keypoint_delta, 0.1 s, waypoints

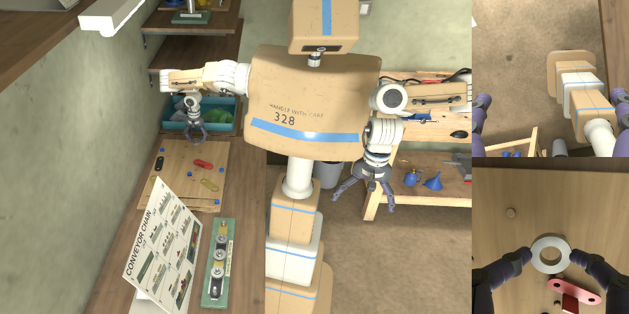R -204 1076 1479, -2 100 1, 100 2 -8, 39, tips 0 -28 146, 0 28 146. L 339 716 697, 0 100 0, -96 0 28, 126, tips 0 75 146, 0 -74 147. Base. Camera 1160, 0 63 78, 100 0 0

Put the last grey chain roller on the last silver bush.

R520500427519502495490500497t500518495i500474491 L500500500500499501500500501 B500500500
